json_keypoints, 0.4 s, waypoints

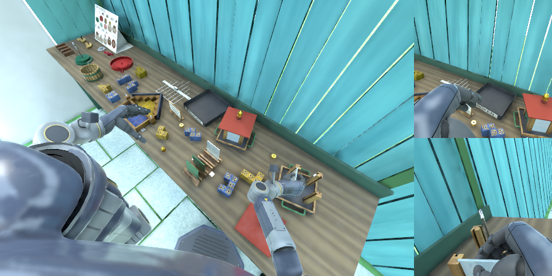R 491 -259 943, 81 -24 -53, -16 -97 20, 0, tips 17 43 121, 21 58 124, 5 57 124, -12 60 122, -28 77 109. L 367 344 1207, 35 -59 -73, -92 -37 -14, 96, tips 15 12 123, 21 -106 124, 4 -106 125, -13 -107 122, -28 -104 102. Base. Head 19 56. Camera 100 24 1651, 53 18 -83, 32 -95 0
{"right": {"points": [394.0, -230.1, 1007.1, 492.8, -249.6, 941.1, 489.6, -268.9, 945.1], "thumb": [17.0, 43.4, 121.3], "index": [21.2, 58.2, 123.9], "middle": [4.8, 56.5, 123.5], "ring": [-12.4, 60.0, 121.7], "little": [-27.8, 76.7, 109.4]}, "left": {"points": [325.7, 414.1, 1294.6, 314.2, 322.3, 1198.6, 420.8, 365.2, 1215.0], "thumb": [15.0, 12.0, 123.1], "index": [21.1, -105.6, 124.2], "middle": [4.0, -106.2, 125.3], "ring": [-12.6, -106.9, 121.5], "little": [-28.2, -104.4, 102.2]}, "base": [0.0, 0.0, 0.000], "head": [0.331, 0.970]}

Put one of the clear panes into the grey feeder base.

{"right": {"points": [394.0, -230.1, 1003.2, 493.1, -248.3, 937.0, 489.3, -270.2, 941.2], "thumb": [15.7, 39.5, 121.3], "index": [21.2, 60.3, 123.9], "middle": [4.9, 59.6, 123.5], "ring": [-12.4, 63.0, 121.7], "little": [-27.8, 76.8, 109.4]}, "left": {"points": [325.0, 414.6, 1293.8, 313.7, 322.8, 1197.8, 420.2, 365.7, 1214.3]}, "base": [0.2, -0.3, 0.001]}
